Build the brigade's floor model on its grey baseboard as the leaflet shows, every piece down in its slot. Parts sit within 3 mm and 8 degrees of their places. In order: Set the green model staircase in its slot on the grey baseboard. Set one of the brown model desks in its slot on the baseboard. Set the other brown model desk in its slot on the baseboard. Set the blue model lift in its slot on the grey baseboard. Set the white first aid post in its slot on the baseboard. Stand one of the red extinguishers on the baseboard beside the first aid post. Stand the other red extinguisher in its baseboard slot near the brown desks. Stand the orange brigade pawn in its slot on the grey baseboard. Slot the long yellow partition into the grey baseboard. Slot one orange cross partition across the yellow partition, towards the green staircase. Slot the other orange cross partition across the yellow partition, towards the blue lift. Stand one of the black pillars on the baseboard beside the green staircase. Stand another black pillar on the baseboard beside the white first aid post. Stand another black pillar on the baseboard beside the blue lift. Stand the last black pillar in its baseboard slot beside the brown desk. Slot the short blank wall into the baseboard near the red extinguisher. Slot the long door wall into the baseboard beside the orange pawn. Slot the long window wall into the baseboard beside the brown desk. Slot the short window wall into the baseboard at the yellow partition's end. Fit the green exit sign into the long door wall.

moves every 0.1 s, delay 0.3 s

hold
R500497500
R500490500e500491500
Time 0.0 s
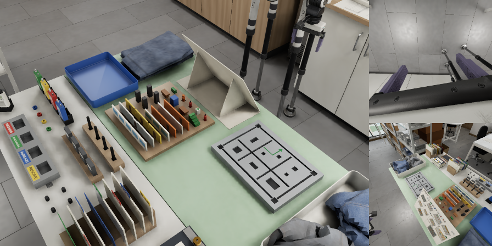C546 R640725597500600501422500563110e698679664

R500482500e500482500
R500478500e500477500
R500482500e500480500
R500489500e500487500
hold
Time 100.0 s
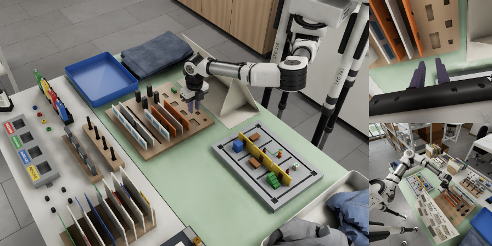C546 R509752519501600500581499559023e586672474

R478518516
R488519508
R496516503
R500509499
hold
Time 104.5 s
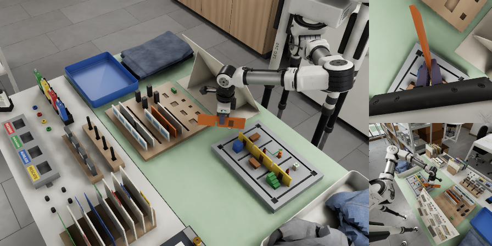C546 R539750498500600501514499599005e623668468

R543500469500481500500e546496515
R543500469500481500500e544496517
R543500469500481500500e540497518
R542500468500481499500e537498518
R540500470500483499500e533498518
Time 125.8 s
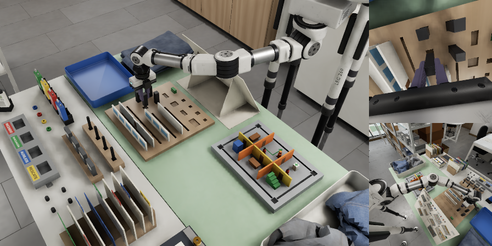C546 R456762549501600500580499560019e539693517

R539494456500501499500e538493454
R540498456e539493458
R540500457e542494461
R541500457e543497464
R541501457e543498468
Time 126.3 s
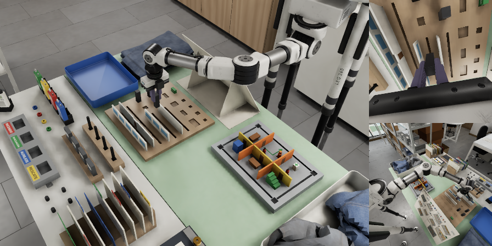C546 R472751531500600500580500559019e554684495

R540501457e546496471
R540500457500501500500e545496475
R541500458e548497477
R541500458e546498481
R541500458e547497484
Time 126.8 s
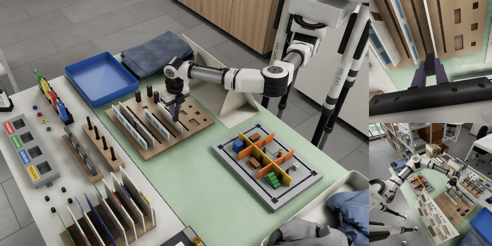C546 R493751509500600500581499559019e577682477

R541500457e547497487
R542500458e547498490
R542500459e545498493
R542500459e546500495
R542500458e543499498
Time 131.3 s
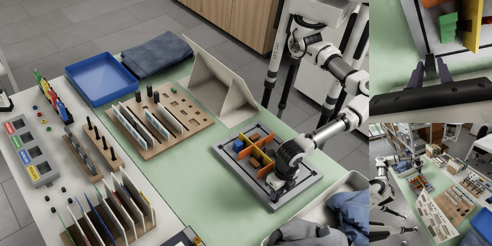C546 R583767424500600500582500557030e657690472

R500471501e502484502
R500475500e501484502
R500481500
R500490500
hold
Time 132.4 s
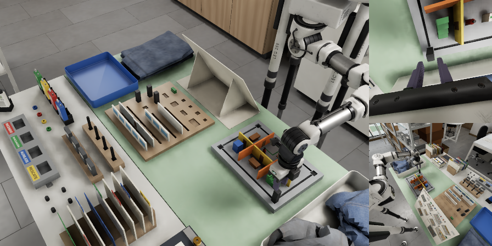C546 R583752424500600500582500557030e657683473

B495473500
B493468500
B492463500
B492460500
B492458500
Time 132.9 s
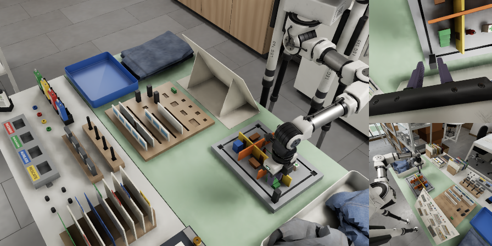C546 R578753430500600500582500557030e652683479

B491458501
B491459501
B492461500
B493465500
B494470500
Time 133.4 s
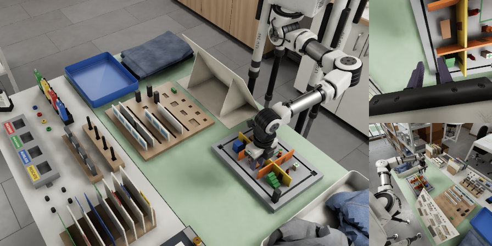C546 R565753446500600500582500557030e639683495

B495476500
B496482500
B498489500
hold
hold
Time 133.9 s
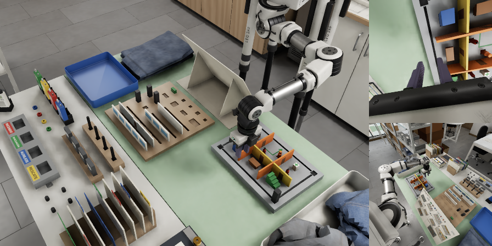C546 R554752460500600500582500557030e628683509

hold
hold
hold
hold
hold
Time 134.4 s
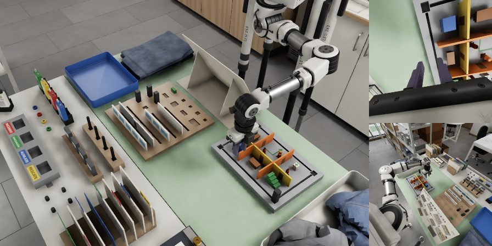C546 R552753462500600500582500557030e627683511

R493500508
R485500517
R476500528
R471500535e489496496
R466500540e485494495
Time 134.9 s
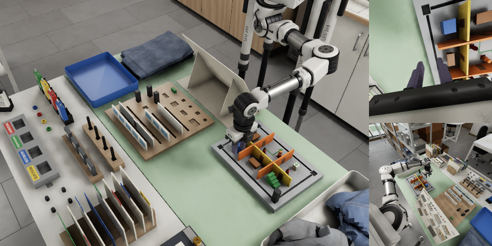C546 R550752464500600500582500557030e626683511

R464500542e482496494
R464500543501499500500e478497493
R464500543501499500507e476497493
R463500543e473497493
R463500543e469499493
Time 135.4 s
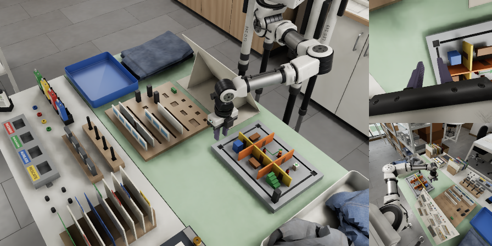C546 R534752483500600500582500557030e620681509

R463500542e467498494
R464500543
R464500543
R463500543e460500497
R463501543500499500500e457499499
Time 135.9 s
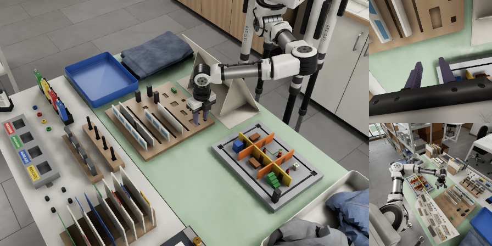C546 R515752505500600500582500558037e606680505

R464500543e454499502
R464500543e455501504
R464500542501500500500e455503506
R464500543e453503509
R464500543e453502512
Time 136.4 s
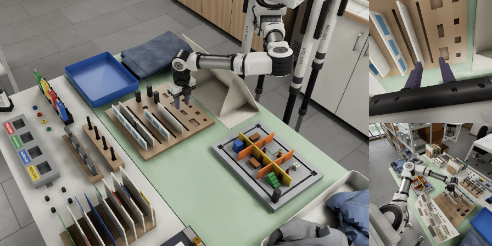C546 R496752527501600500581499558037e584680504

R465500542e455502514
R467500539e457503516
R471501534e463502516
R476504528500499500500e470505514
R484508519e480505510
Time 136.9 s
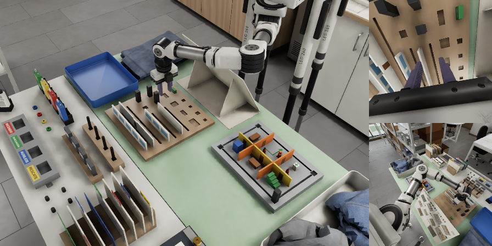C546 R478753549501600501581498558037e560681510

R491510511
R496507504
hold
hold
hold
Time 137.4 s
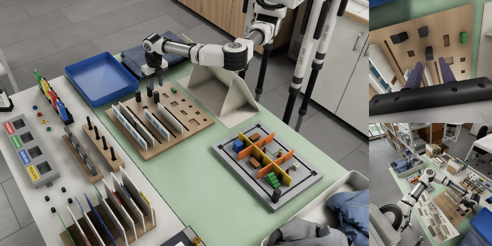C546 R469756560502600501581498559037e546683516

hold
hold
R501500499
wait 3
R499511501500500501500
R498521501
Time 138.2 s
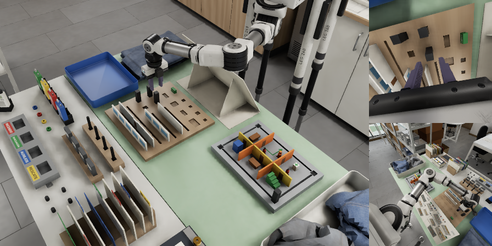C546 R469756560501600501581498559037e546683516

R498528500
R498528500e497511501
R500524500e499509500
R500517499
R500509499
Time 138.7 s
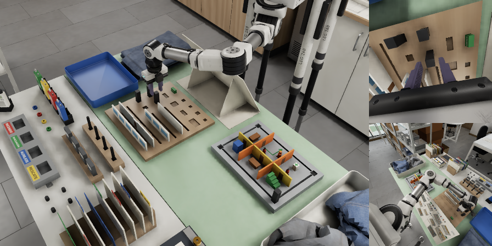C546 R468765560501600501581499559037e545688516

hold
hold
R500499500500500500463
R500500500
hold
hold
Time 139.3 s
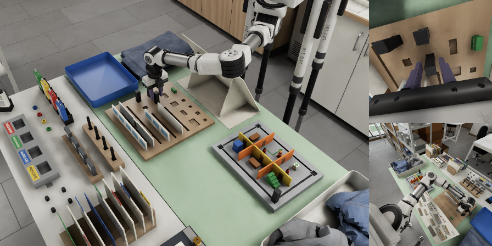C546 R468771560500600501581499559037e544691516

hold
hold
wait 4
R500488500
R501475500
R502461498e506478498
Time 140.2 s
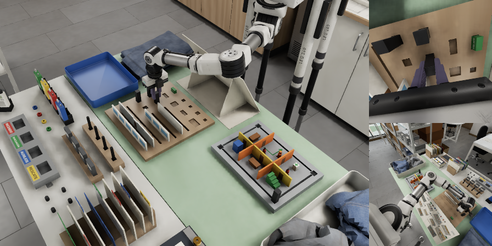C546 R468771560500600501581499559019e544691516

R506455495e511474496
R517457486e524475490
R529465476500501500500e536480485
R538476467e546487482
R541485464e550491483
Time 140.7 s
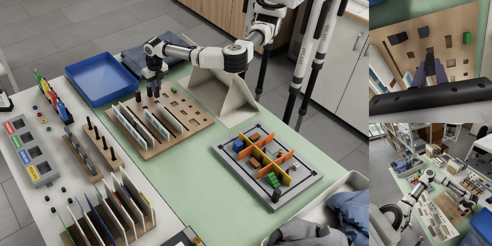C546 R469757559500600501581499559019e547683515

R543492463e553494485
R543497462e554496488
R543499462e555498491
R543500462e552500495
R544500463e553500498
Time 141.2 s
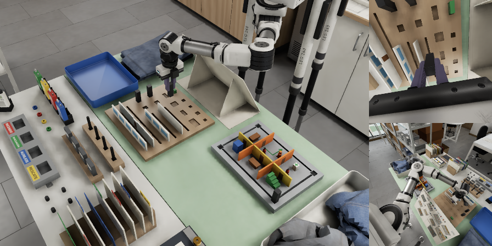C546 R488745543500600501581500559019e570676507

R544500463e553501501
R544500463500501500500e551500505
R545501464e550500508
R545500465e549502510
R546500465e546504512
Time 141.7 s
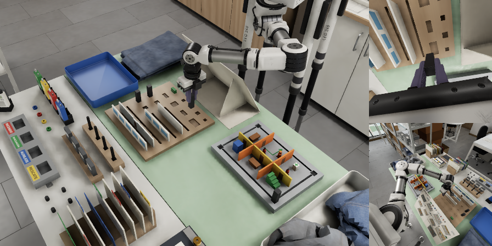C546 R510744524500600501581500559019e598676505

R546500465e545501515
R546500466e543500517
R547500467e539502518
R547500467e538503519
R548500467e533502519
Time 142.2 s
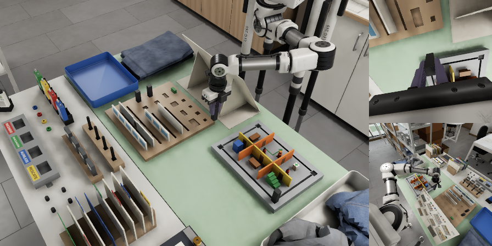C546 R534745506499600501582500558019e624677511

R548500468e532502520
R548500469e528504519
R548500470500501500500e526505519
R549500470e521503517
R550500471e521502518
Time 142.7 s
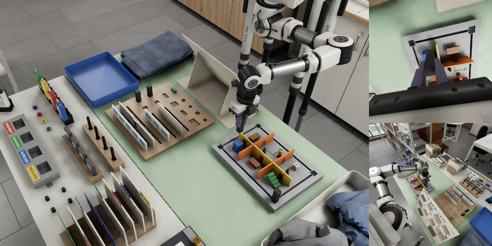C546 R558745489499600501582500558019e642679521

R550500472e518503516
R550500473e516503515
R551500473e513503513
R551501474e511502512
R551502475e510504511
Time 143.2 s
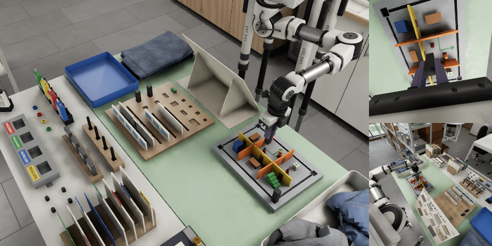C546 R584745474499600502582500557019e654681530

R551505476e507505507
R549510478e505508504
R546516480499501499500e504510503
R536521485e503511502
R524524490
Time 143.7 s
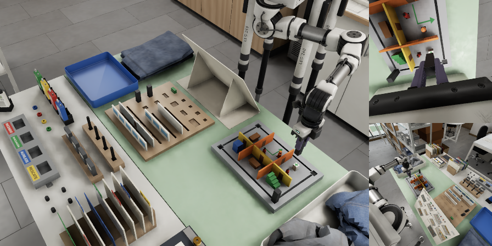C546 R610746461498600502582500557019e659683535

R512522495500500500500
R505517498
R501510500
hold
hold
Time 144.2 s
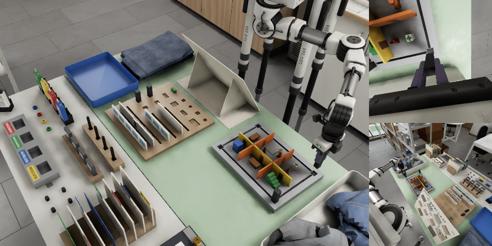C546 R626756454499600501583500556019e661689536

hold
R499504500
R498508500500499499500
R498510500
R499508500
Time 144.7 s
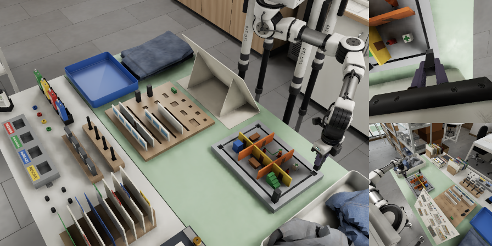C546 R627759454499600501583500556019e661690536

R500508500
R500509500
R500509500
R500508500
R500507500
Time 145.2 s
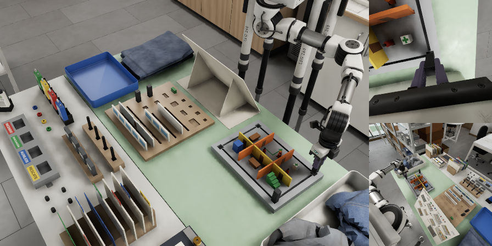C546 R626763454499600501582500557019e660693536

R500506501
R500505501
R500504500e500499500
Re499498499
R500501500
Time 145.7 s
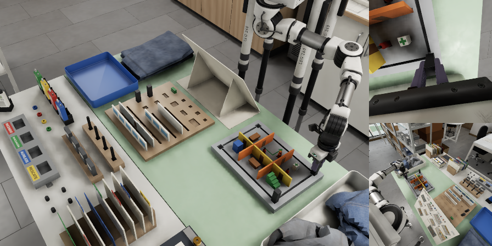C546 R626767454499600501582500557019e660695536

hold
hold
R500501500500500500511
hold
hold
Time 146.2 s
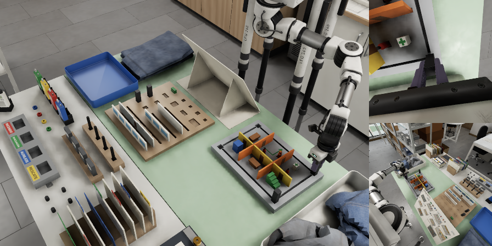C546 R626768454499600501582500557019e660695535

hold
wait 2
R500488500
R499475500
R496462502
R489459506e500476501
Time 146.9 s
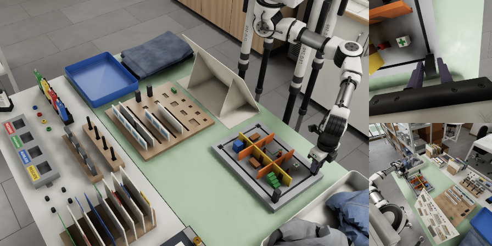C546 R626768454499600501582500557030e660695536

R473468513e500478502
R457482520e498487499
R449493524e496493496
R448499525501500500507e493497492
R448501526e492499491
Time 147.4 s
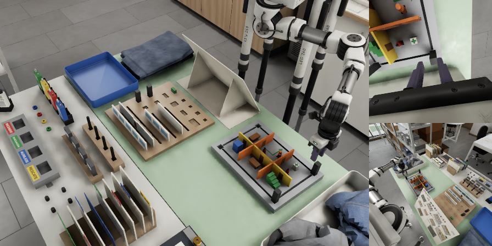C546 R621752457500600501582500557030e661686537

R448500526e490499489
R448500526e487496487
R448500526e485497485
R448500527e482497483
R448500527e479499481
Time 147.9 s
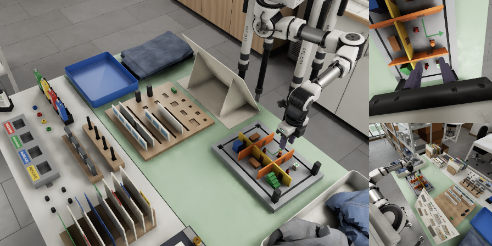C546 R594750470500600501582499557037e657684533

R449500527e476499480
R449501528500499501500e474499480
R450500528e472499480
R450500529e468501479
R450500529e464500479
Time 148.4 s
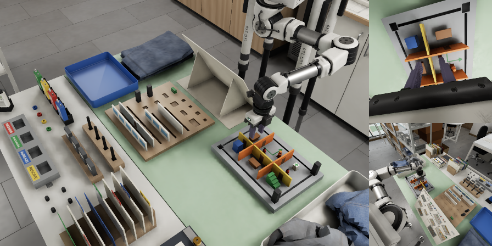C546 R568750483500600501582499557037e647682523

R449500529e462498480
R450500530e459499481
R450500531e455501482
R451500531e452502484
R451500530e451500487
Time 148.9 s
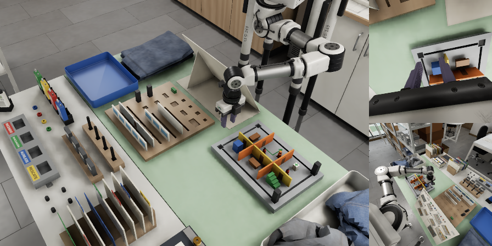C546 R542750498500600501582500558037e630682513

R451500531e449499490
R451499531e447499493
R451499531e448502495
R452500532e446501499
R452500533
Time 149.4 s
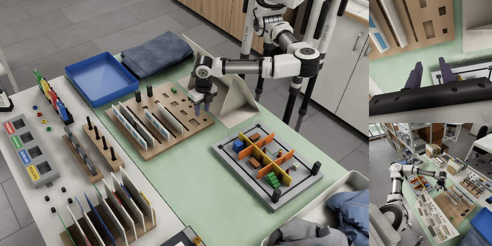C546 R516750514500600501582499558037e605682505

R452500533500499500500
R452499533e446502509
R453500533e449500512
R453499533500500501500e448501516
R454500534e449504519
